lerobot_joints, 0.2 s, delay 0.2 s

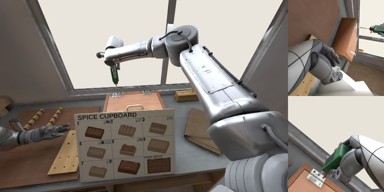R joints 104 42 -105 71 82 -54 70, 861 -172 265, 2 4 -100, 98 -19 1, 36, tips 15 27 133, 26 78 135, 8 80 135, -11 46 60. L joints 39 38 -18 72 124 -83 62, 647 160 136, -46 -82 33, -48 54 69, 24, tips 15 -30 134, 26 -70 135, 6 -70 136, -11 -44 71. Torso joints 677. Base. Head -26 35. Camera 135 -38 593, 73 -36 -58, -44 -90 0
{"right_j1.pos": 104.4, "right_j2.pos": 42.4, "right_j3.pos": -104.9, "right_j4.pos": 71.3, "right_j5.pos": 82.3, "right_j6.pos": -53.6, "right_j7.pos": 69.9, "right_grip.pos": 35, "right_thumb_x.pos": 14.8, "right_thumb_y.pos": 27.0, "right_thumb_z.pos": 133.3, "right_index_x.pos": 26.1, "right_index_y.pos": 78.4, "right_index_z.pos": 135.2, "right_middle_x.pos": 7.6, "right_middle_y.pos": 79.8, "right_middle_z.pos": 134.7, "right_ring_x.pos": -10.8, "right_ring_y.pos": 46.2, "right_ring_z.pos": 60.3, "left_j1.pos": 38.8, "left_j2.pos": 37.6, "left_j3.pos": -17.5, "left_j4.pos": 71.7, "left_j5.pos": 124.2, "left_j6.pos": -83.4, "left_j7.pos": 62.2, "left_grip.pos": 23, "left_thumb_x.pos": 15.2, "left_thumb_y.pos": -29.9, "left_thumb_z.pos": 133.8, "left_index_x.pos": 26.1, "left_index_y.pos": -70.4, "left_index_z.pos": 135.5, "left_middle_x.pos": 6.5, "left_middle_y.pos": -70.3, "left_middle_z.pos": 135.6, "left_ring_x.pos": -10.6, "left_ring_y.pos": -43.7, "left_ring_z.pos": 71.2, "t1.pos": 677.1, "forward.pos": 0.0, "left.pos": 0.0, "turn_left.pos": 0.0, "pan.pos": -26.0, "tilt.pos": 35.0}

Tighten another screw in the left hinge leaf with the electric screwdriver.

{"right_j1.pos": 104.2, "right_j2.pos": 42.2, "right_j3.pos": -105.0, "right_j4.pos": 71.2, "right_j5.pos": 82.3, "right_j6.pos": -53.8, "right_j7.pos": 70.3, "right_grip.pos": 20, "right_thumb_x.pos": 22.8, "right_thumb_y.pos": 57.0, "right_thumb_z.pos": 123.3, "right_index_x.pos": 23.7, "right_index_y.pos": 62.4, "right_index_z.pos": 131.3, "right_middle_x.pos": 6.7, "right_middle_y.pos": 65.0, "right_middle_z.pos": 130.9, "right_ring_x.pos": -10.7, "right_ring_y.pos": 45.4, "right_ring_z.pos": 60.8, "left_j1.pos": 38.9, "left_j2.pos": 37.6, "left_j3.pos": -17.5, "left_j4.pos": 71.7, "left_j5.pos": 124.2, "left_j6.pos": -83.5, "left_j7.pos": 62.2, "left_grip.pos": 23, "left_thumb_x.pos": 14.9, "left_thumb_y.pos": -30.1, "left_thumb_z.pos": 133.8, "left_index_x.pos": 26.1, "left_index_y.pos": -70.4, "left_index_z.pos": 135.5, "left_middle_x.pos": 6.4, "left_middle_y.pos": -70.3, "left_middle_z.pos": 135.6, "left_ring_x.pos": -10.6, "left_ring_y.pos": -43.7, "left_ring_z.pos": 71.3, "t1.pos": 676.9, "forward.pos": 0.0, "left.pos": 0.0, "turn_left.pos": 0.0, "pan.pos": -26.1, "tilt.pos": 35.0}
